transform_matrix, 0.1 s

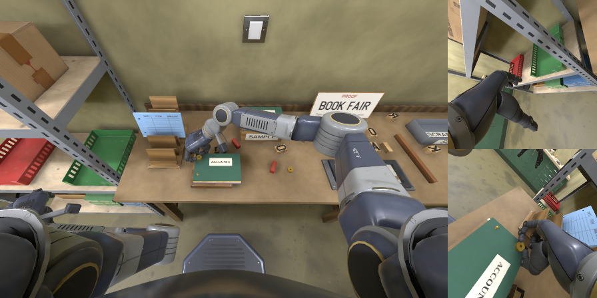R 448 103 56, 0 0 -100, -16 99 1, 1, tips 8 35 107, 27 59 108, 6 44 70, -9 40 63, -21 39 57. L 227 544 85, -6 34 -94, -85 -51 -13, 96, tips 15 12 123, 21 -106 124, 4 -106 125, -13 -107 122, -28 -104 102. Base. Head 0 56. Camera 104 1 628, 56 0 -83, 0 -100 0
right matrix: -0.987 -0.158 -0.003 0.448 -0.158 0.987 0.005 0.103 0.003 0.005 -1.000 0.056; gripper: 0.001; thumb: 0.008 0.035 0.107; index: 0.027 0.059 0.108; middle: 0.006 0.044 0.070; ring: -0.009 0.040 0.063; little: -0.021 0.039 0.057
left matrix: 0.524 -0.849 -0.065 0.227 -0.789 -0.513 0.339 0.544 -0.322 -0.127 -0.938 0.085; gripper: 0.096; thumb: 0.015 0.012 0.123; index: 0.021 -0.106 0.124; middle: 0.004 -0.106 0.125; ring: -0.013 -0.107 0.122; little: -0.028 -0.104 0.102
base: 0.000 0.000 0.000
head: 0.001 0.977

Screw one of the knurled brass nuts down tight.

right matrix: -0.987 -0.159 -0.004 0.448 -0.159 0.987 0.004 0.103 0.003 0.005 -1.000 0.055; gripper: 0.000; thumb: 0.014 0.040 0.105; index: 0.023 0.053 0.104; middle: 0.006 0.044 0.069
left matrix: 0.524 -0.849 -0.065 0.227 -0.789 -0.513 0.340 0.543 -0.322 -0.127 -0.938 0.085
